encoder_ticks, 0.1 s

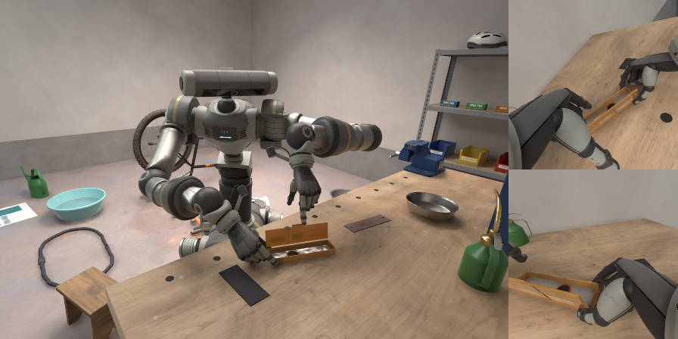R joints 90 2 -60 70 -115 48 -135, 717 217 14, -30 67 -68, 92 39 -2, 24, tips 13 16 104, 13 67 105, 5 38 52, -9 36 47, -19 35 43. L joints 117 70 -80 124 62 -84 79, 630 274 90, -1 -12 -99, -92 -38 6, 60, tips 13 10 103, 13 -87 104, 5 -37 62, -8 -33 55, -18 -33 50. Torso joints 141. Camera 1308 238 444, -93 -11 -34, -12 99 2
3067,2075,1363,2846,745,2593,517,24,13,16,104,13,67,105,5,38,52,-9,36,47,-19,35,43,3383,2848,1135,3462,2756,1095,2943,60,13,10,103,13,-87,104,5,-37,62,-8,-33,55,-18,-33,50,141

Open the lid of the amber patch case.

3067,2074,1362,2844,744,2595,518,9,14,31,101,14,52,103,5,38,52,-9,36,47,-18,35,43,3383,2851,1138,3457,2761,1113,2907,60,13,9,104,13,-87,105,5,-37,62,-8,-34,55,-18,-32,50,140
